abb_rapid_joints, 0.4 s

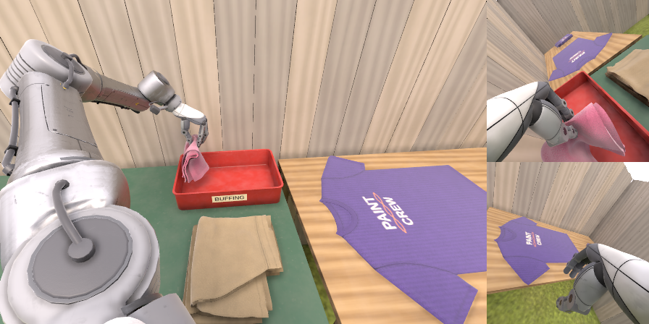R joints 27 60 -14 144 50 -87 53, 538 -257 282, 13 13 -98, 97 19 15, 48, tips 13 19 135, 24 83 136, 6 83 135, -11 83 132. L joints 87 101 -131 64 -7 59 81, 498 702 225, 0 0 -100, -79 62 0, 8, tips 15 -31 135, 26 -54 136, 10 -56 138, -12 -54 133. Torso joints 742. Base. Head 46 36. Camera 116 65 657, 57 58 -58, 72 -70 0
T_ROB_R: MoveAbsJ [26.8,59.7,-13.8,143.8,50.1,-87.3,52.9], vmax, fine, tool0;
T_ROB_R: g_MoveTo 47.8;
T_ROB_R: Set_thumb [13.3,18.8,134.6];
T_ROB_R: Set_index [24.5,82.7,135.7];
T_ROB_R: Set_middle [6.3,82.8,135.4];
T_ROB_R: Set_ring [-11.2,83.5,131.6];
T_ROB_L: MoveAbsJ [86.9,101.5,-131.0,64.3,-6.9,58.5,81.3], vmax, fine, tool0;
T_ROB_L: g_MoveTo 7.9;
T_ROB_L: Set_thumb [15.2,-30.6,135.2];
T_ROB_L: Set_index [25.5,-53.6,135.5];
T_ROB_L: Set_middle [9.7,-55.9,137.6];
T_ROB_L: Set_ring [-11.7,-53.6,132.7];
Set_torso [741.9];
Set_base [0.0,0.0,0.0];
Set_head [45.8,35.6];

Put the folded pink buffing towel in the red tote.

T_ROB_R: g_MoveTo 47.9;
T_ROB_R: Set_thumb [13.6,18.6,134.6];
T_ROB_R: Set_index [24.5,82.4,135.7];
T_ROB_R: Set_ring [-11.1,83.6,131.6];
T_ROB_L: MoveAbsJ [74.1,97.8,-123.5,63.7,-3.3,55.1,77.1], vmax, fine, tool0;
T_ROB_L: g_MoveTo 0.0;
T_ROB_L: Set_thumb [20.0,-70.4,119.2];
T_ROB_L: Set_index [19.4,-33.6,125.6];
T_ROB_L: Set_middle [5.6,-41.4,129.4];
T_ROB_L: Set_ring [-11.5,-51.3,131.7];
Set_base [0.1,-0.1,0.0];
Set_head [45.7,35.6];
